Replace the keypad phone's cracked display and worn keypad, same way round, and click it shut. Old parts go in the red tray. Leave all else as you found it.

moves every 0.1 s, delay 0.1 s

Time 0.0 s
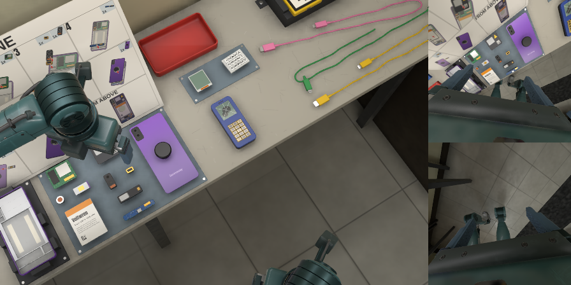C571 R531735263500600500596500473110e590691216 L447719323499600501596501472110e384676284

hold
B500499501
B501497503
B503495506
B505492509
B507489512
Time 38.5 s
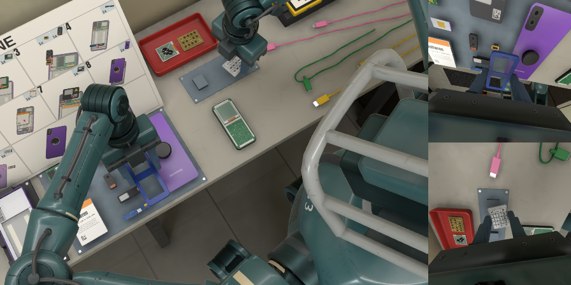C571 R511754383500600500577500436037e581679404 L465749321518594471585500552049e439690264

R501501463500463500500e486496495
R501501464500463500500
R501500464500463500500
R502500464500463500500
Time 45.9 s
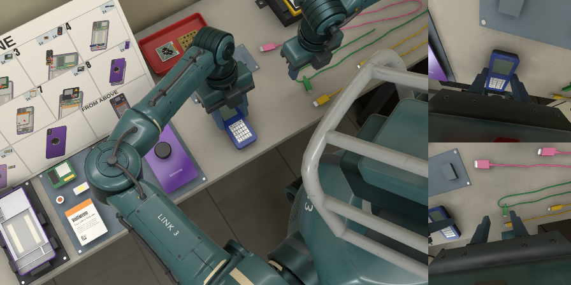C571 R546749378500600500586500551043e615680405 L509760354518594471586500552049e460697307

L500499500
hold
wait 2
L500503500
L500505500500500500515
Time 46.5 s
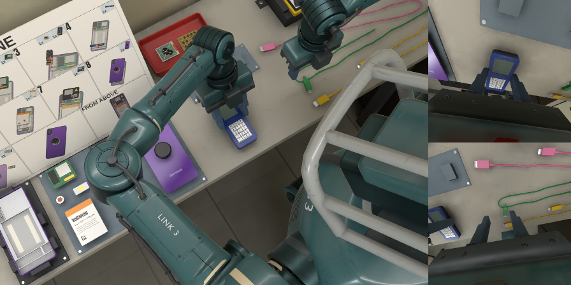C571 R546749378500600500586500551043e615680405 L509759354518594471586500552049e460697307

hold
hold
hold
L500499500
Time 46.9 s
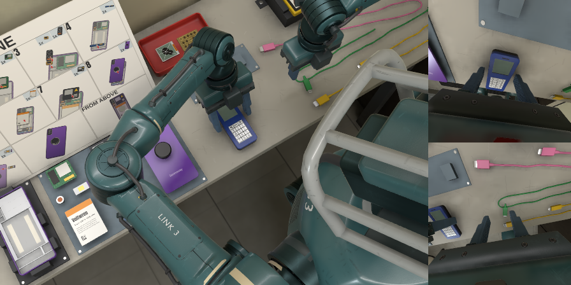C571 R546749378500600500586500551043e615680405 L509761354518594471586500552064e460697307

L500492500
L500482499
L498472495e495483494
L497467489e492478491
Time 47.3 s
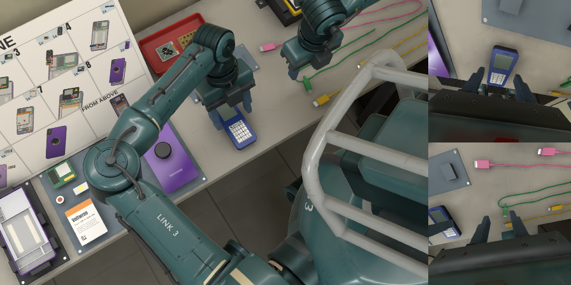C571 R546749378500600500586500551043e615680405 L509756353518594471586500552064e460696307

L496467484
L496469482
L496476486
L498484490
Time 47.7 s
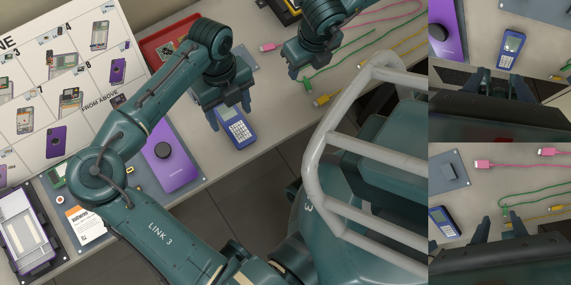C571 R546749378500600500586500551043e615680405 L508742347517594471586500552064e456688302

L499492495
hold
hold
hold
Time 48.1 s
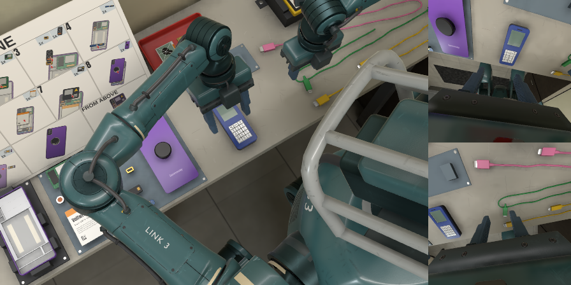C571 R546749378500600500586500551043e615680405 L507739345517594471586500552064e454685300

hold
hold
hold
hold
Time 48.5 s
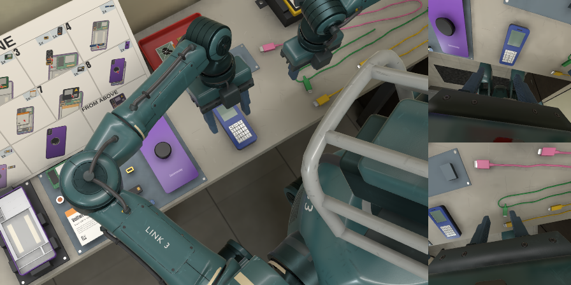C571 R546749378500600500586500551043e615680405 L507739345517594471586500552064e455685300

hold
hold
hold
hold
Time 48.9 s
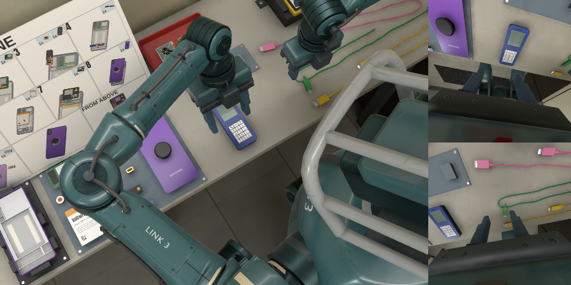C571 R546749378500600500586500551043e615680405 L507739345517594471586500552064e454685300

done
